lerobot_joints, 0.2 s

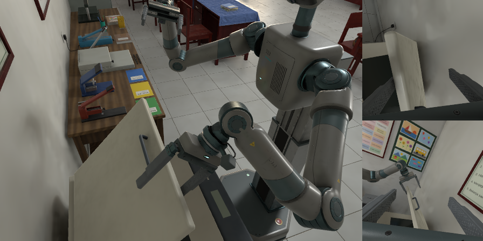R joints 57 29 3 116 -81 82 -20, 564 -161 1515, 32 95 -7, 92 -29 26, 128. L joints 60 47 -26 109 49 -99 -58, 722 387 1302, 70 1 -71, 71 0 70, 128. Torso joints 868. Camera 791 746 1844, -24 -72 -65, -95 32 0
{"right_j1.pos": 57.1, "right_j2.pos": 29.2, "right_j3.pos": 3.0, "right_j4.pos": 116.2, "right_j5.pos": -81.4, "right_j6.pos": 81.9, "right_j7.pos": -19.8, "right_grip.pos": 100, "left_j1.pos": 60.1, "left_j2.pos": 47.1, "left_j3.pos": -26.4, "left_j4.pos": 109.5, "left_j5.pos": 49.0, "left_j6.pos": -98.6, "left_j7.pos": -57.7, "left_grip.pos": 100, "t1.pos": 868.5}

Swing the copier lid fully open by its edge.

{"right_j1.pos": 57.1, "right_j2.pos": 29.2, "right_j3.pos": 3.0, "right_j4.pos": 116.0, "right_j5.pos": -81.4, "right_j6.pos": 81.9, "right_j7.pos": -19.9, "right_grip.pos": 100, "left_j1.pos": 69.0, "left_j2.pos": 42.2, "left_j3.pos": -29.1, "left_j4.pos": 98.2, "left_j5.pos": 46.7, "left_j6.pos": -96.9, "left_j7.pos": -63.0, "left_grip.pos": 100, "t1.pos": 868.6}
